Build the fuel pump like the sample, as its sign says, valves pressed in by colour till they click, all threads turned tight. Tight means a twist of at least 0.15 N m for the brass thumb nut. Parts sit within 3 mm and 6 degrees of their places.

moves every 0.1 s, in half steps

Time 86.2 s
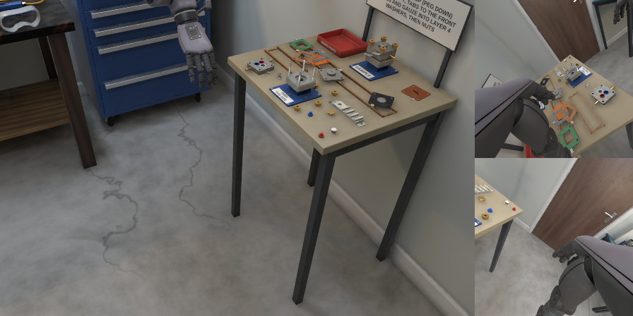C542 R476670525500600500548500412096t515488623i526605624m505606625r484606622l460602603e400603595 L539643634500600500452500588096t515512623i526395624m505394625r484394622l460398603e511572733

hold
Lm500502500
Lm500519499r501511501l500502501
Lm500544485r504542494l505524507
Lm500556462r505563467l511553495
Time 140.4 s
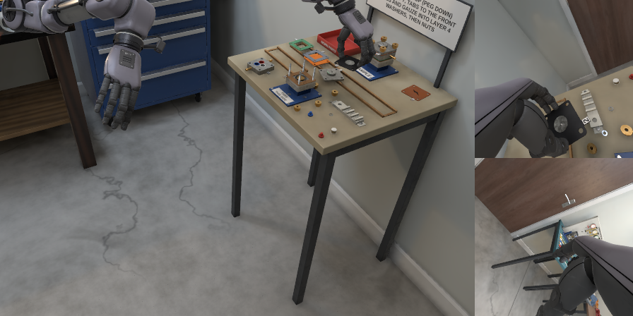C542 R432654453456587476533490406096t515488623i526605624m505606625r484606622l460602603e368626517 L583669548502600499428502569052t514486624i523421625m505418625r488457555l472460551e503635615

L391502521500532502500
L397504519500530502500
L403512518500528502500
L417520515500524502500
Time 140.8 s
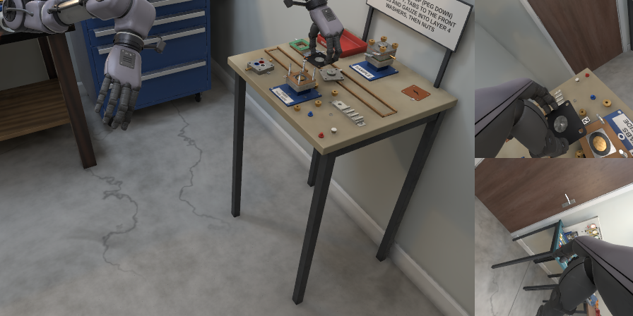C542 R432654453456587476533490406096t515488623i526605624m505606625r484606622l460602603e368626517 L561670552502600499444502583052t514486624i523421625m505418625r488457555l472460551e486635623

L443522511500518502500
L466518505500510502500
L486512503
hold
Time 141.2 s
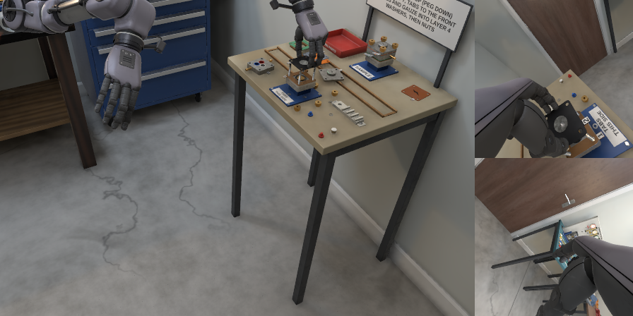C542 R432654453457587476533490406096t515488623i526605624m505606625r484606622l460602603e368626517 L552674553501600499452502588052t514486624i523421625m505418625r488457555l472460551e479635625

hold
hold
L498506500
L496510502498498500500
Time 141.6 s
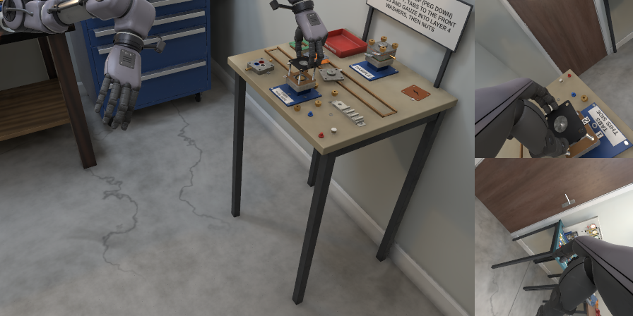C542 R432654453457587476533490406096t515488623i526605624m505606625r484606622l460602603e368626517 L552674553501600499452501587052t514486624i523421625m505418625r488457555l472460551e479635625

L496510502
hold
L502502500
L502502500
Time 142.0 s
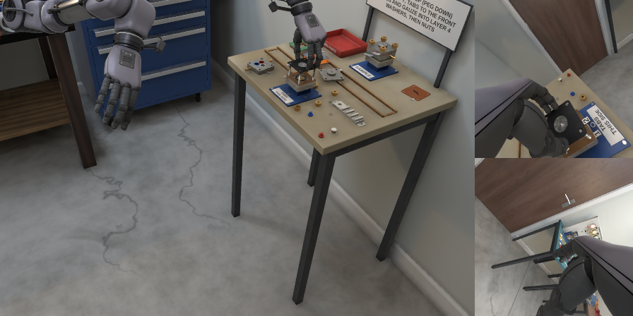C542 R432654453457587476533490406096t515488623i526605624m505606625r484606622l460602603e368626517 L552676553501600498451502587052t514486624i523421625m505418625r488457555l472460551e478634626

hold
L500502500
L498502500
L498502500
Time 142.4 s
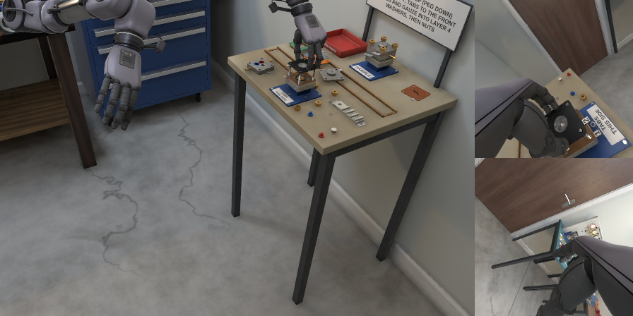C542 R432654453457587476533490406096t515488623i526605624m505606625r484606622l460602603e368626517 L552676554501600498451502587052t514486624i523421625m505418625r488457555l472460551e478634626

hold
L500502498
L502502498
hold
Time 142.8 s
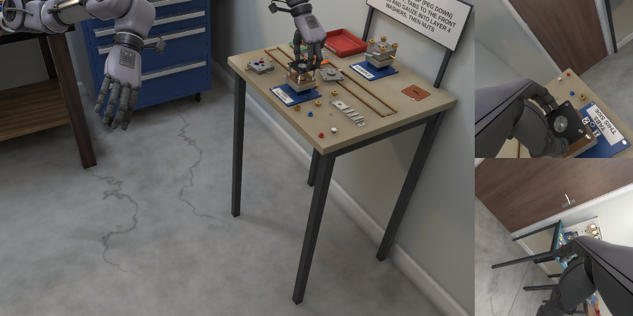C542 R432654453457587476533490406096t515488623i526605624m505606625r484606622l460602603e368626517 L552677553501600498451502587052t514486624i523421625m505418625r488457555l472460551e478634626

L502502500
hold
hold
hold
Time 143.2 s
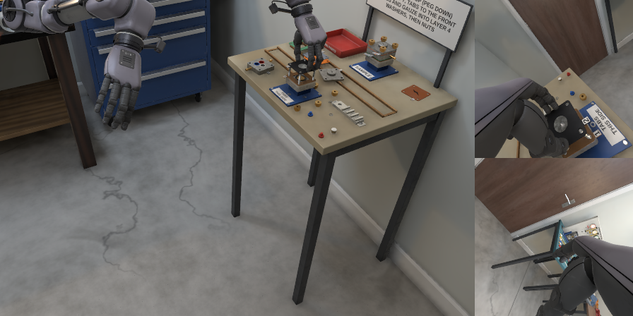C542 R432654453457587476533490406096t515488623i526605624m505606625r484606622l460602603e368626517 L552677553501600498451502587052t514486624i523421625m505418625r488457555l472460551e478634626

L500512500
L498524500
L498536502
L498540502
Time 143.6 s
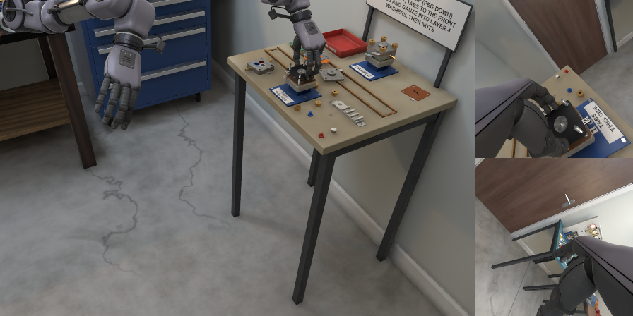C542 R432654453457587476533490406096t515488623i526605624m505606625r484606622l460602603e368626517 L552683553501600498451502587052t514486624i523421625m505418625r488457555l472460551e478634626

L500532502
L500520500
L500510500
hold
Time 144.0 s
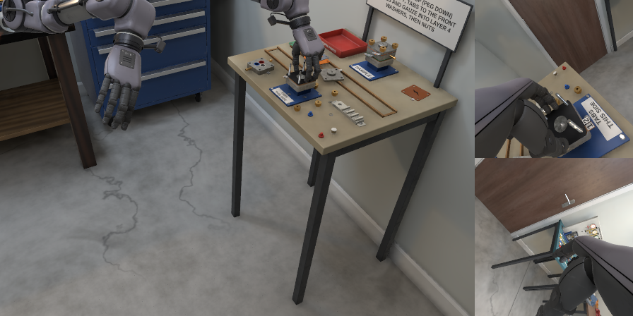C542 R432654453457587476533490406096t515488623i526605624m505606625r484606622l460602603e368626517 L552686554501600498451502587052t514486624i523421625m505418625r488457555l472460551e478634625

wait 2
Lt502486499i500505500m500507499r500501502l500501502
Lt501498500i500498500m500500499r500501505l500501504
Lt501506500i501493500m500495500r501504507l501502508
Lt500508500i501492500m500495500r500503507l501502506
Lt500509500m500495500r500501506l500501504
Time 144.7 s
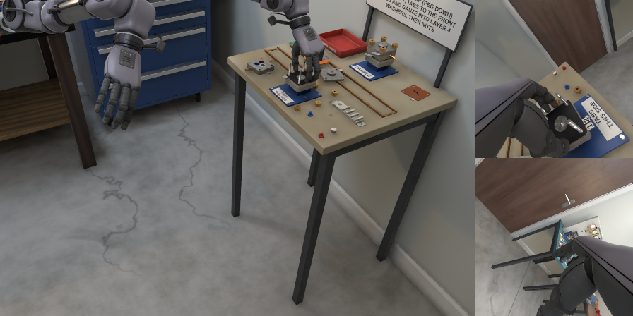C542 R432654453457587476533490406096t515488623i526605624m505606625r484606622l460602603e368626517 L552686554501600498451502587061t515490624i524415626m505414625r489461562l473462558e478634625

Lt500504500m500498500
Ll500500501
hold
Lr500499501
hold
L500492498
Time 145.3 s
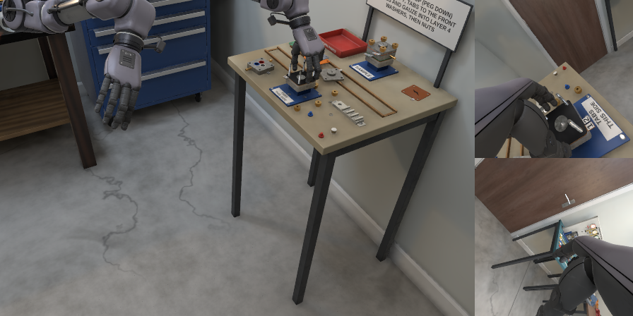C542 R432654453457587476533490406096t515488623i526605624m505606625r484606622l460602603e368626517 L552686554501600498451502587067t515494624i524412626m505412625r489460566l473463560e477634626

L500482498
L500466500
L500456502
L500462500
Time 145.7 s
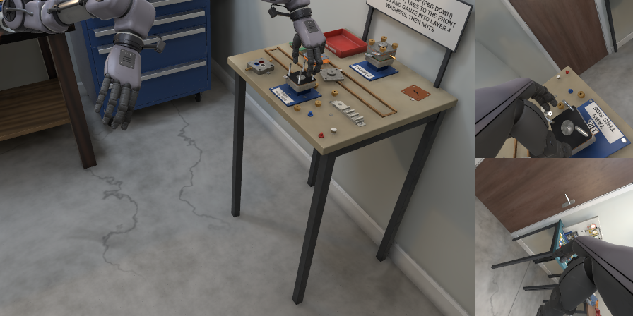C542 R432654453457587476533490406096t515488623i526605624m505606625r484606622l460602603e368626517 L552679554501600498451502587067t515494624i524412626m505412625r489459566l473463560e478634626

L500472500
L500484500
hold
hold
hold
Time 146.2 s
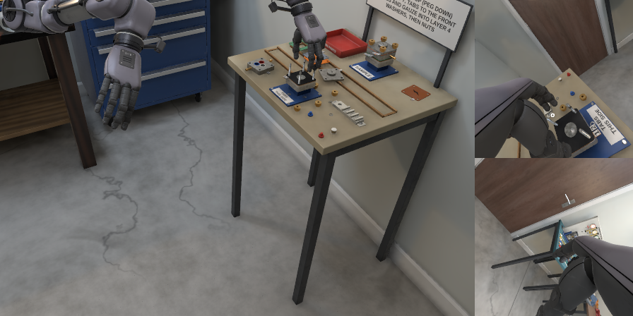C542 R432654453457587476533490406096t515488623i526605624m505606625r484606622l460602603e368626517 L552676554501600498451502587067t515494624i524412626m505412625r489459566l473463560e478634626

R500496500 L500496498
R500484500e500484500 L500484500e498484496
R500468500e500466502 L500468500e498466498
R500454500e500454500 L500454500e498456498
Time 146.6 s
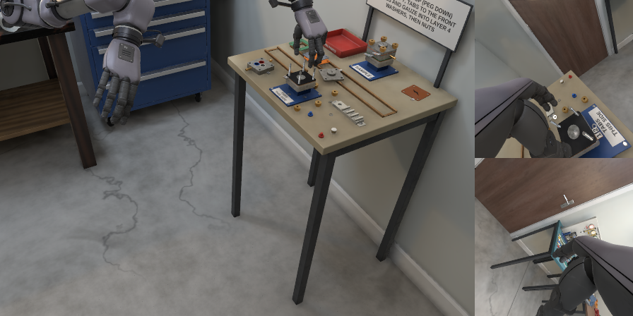C542 R432650453457587476533490406096t515488623i526605624m505606625r484606622l460602603e368623517 L552672554501600498451502587067t515494624i524412626m505412625r489459566l473463560e478631626

R500446500e499454492 L500446500e500456498
R500448500e499456492 L500450500e500458498
R500454500e500456498 L502456500e500458498
R500460500e500458502 L500460500e498458498
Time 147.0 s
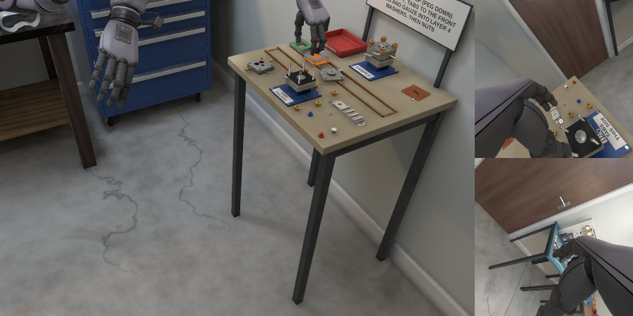C542 R432639453457587476533490406096t515488623i526605624m505606625r484606622l460602603e368613516 L552662553501600498451502587067t515494624i524412626m505412625r489459566l473463560e478622626

R500458500e500456502 L500456500e498456498
R500460500e500458504 L500460500e498456498
R500472500e501460510 L500472502e498458500
R500486500
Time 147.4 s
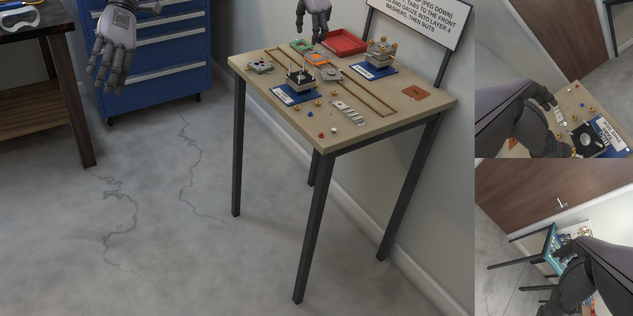C542 R432631453457587476533490406096t515488623i526605624m505606625r484606622l460602603e368604516 L552654554501600498451502587067t515494624i524412626m505412625r489459566l473463560e478613626

L500498500
hold
hold
hold
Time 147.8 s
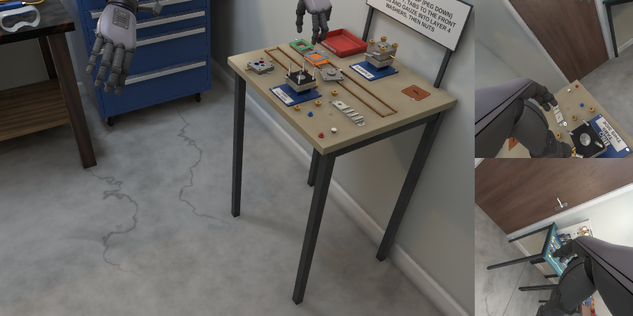C542 R432631453457587476533490406096t515488623i526605624m505606625r484606622l460602603e368604517 L552654554501600498451502587067t515494624i524412626m505412625r489459566l473463560e478612626

L501504512500506500500t500501500i500499500m500499500
L504510526500514500500
L508522553500530500500
L510532573500542500500t500501500
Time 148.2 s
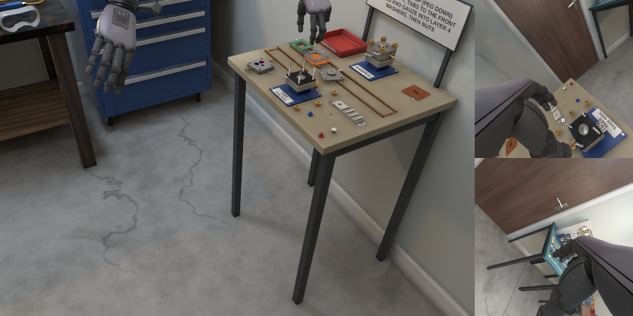C542 R432631453457587476533490406096t515488623i526605624m505606625r484606622l460602603e368604517 L553657561501600498465502594068t515495624i524411626m505411625r489459566l473462560e484610636

L512538591500554500500
L512540597500558500500
L514542601500560500500
L515544603500558502500
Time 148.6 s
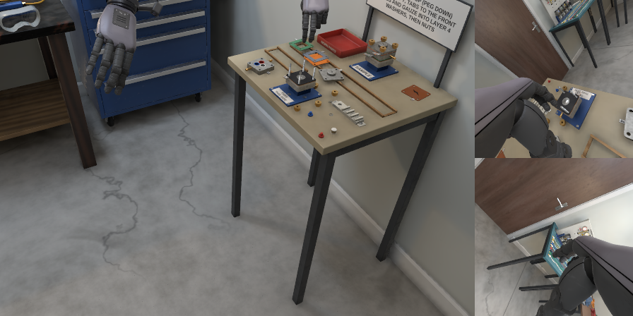C542 R432631453457587476533490406096t515488623i526605624m505606625r484606622l460602603e368603517 L555666581500600498506502600069t515495624i524411626m505411625r489459567l473462560e504595660

L514542599500558502500
L514542601500560502500
L514542599498560500500
L512542599498560500500
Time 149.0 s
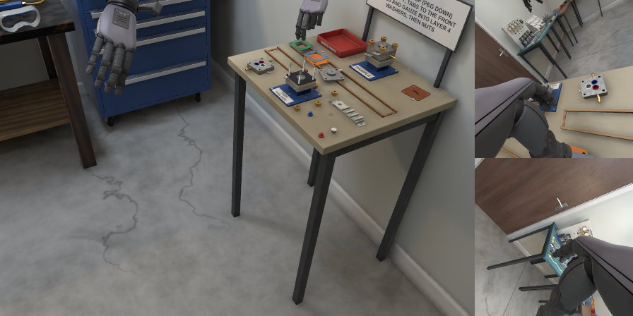C542 R432631453457587476533490406096t515488623i526605624m505606625r484606622l460602603e368603517 L558675602500600498547502588069t515495624i524411626m505411625r489459567l473462560e517585666

L512540597500558502500
L514542597502558502500
L512540591502554502500
L507536584502550502500
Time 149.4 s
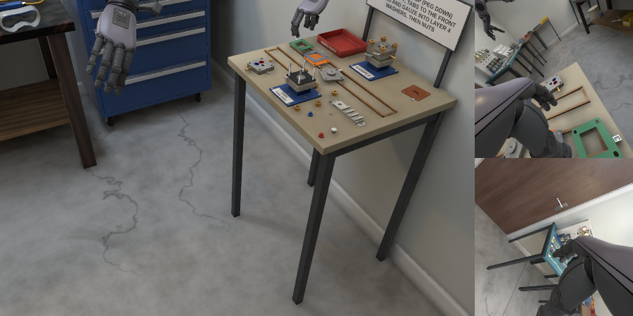C542 R432631453457587476533490406096t515488623i526605624m505606625r484606622l460602603e368604517 L560682620498600498575503566069t515495624i524411626m505411625r489459567l473462560e522588660

L505526560502536500500
L503518538502524500500
L502510520
L500504506502504500500
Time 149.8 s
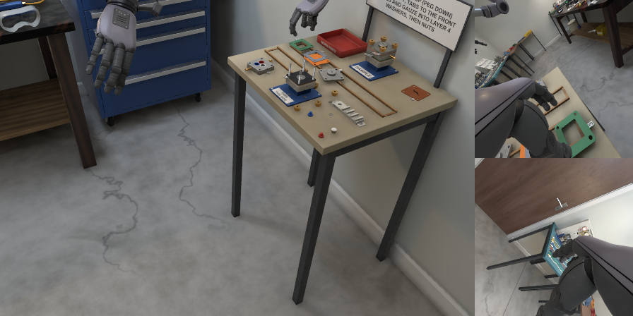C542 R432631453457587476533490406096t515488623i526605624m505606625r484606622l460602603e368604517 L561686629498600498586503551069t515495624i524411626m505411625r489459567l473462560e524590656

hold
hold
L498514500
L500530500500502500500
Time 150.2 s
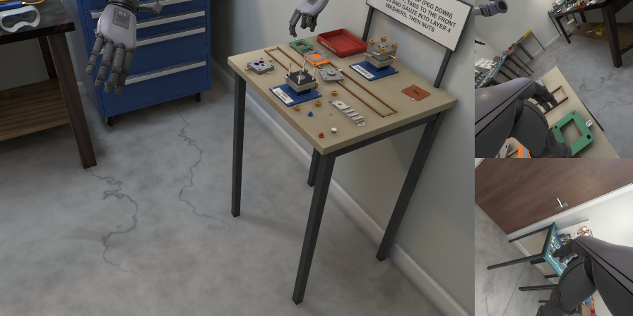C542 R432631453457587476533490406096t515488623i526605624m505606625r484606622l460602603e368604517 L561687630498600499586502550069t515495624i524411626m505411625r489459567l473462560e523591655

L500546498
L500552500
L498542500502500498500
L500526500
